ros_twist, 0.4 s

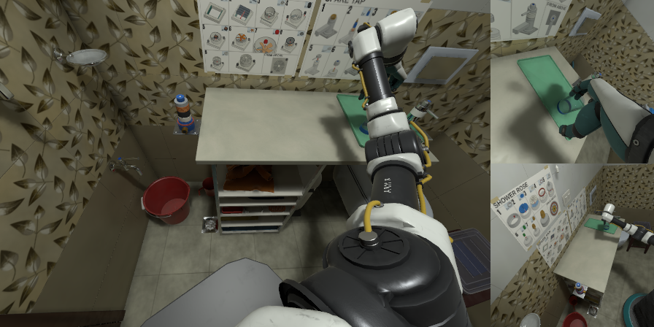R 353 -766 157, 1 0 -100, -18 -98 0, 66, tips 15 6 125, 24 87 126, 6 87 126, -10 40 66, -21 40 59. Base. Head -34 45. Camera 123 -52 474, 48 -39 -78, -55 -83 7

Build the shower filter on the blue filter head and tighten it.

twist: {linear: {x: -0.098, y: -0.121, z: -0.030}, angular: {x: 0.00, y: 0.00, z: -0.34}}
gripper: {position: 0.066}
thumb: {thumb_x: 0.000, thumb_y: 0.000, thumb_z: 0.000}
index: {index_x: 0.000, index_y: 0.000, index_z: 0.000}
middle: {middle_x: 0.000, middle_y: 0.000, middle_z: 0.000}
ring: {ring_x: 0.000, ring_y: 0.000, ring_z: 0.000}
little: {little_x: 0.000, little_y: 0.000, little_z: 0.000}
cmd_vel: {linear: {x: 0.000, y: 0.000}, angular: {z: 0.000}}
head: {pan: 0.00, tilt: 0.00}
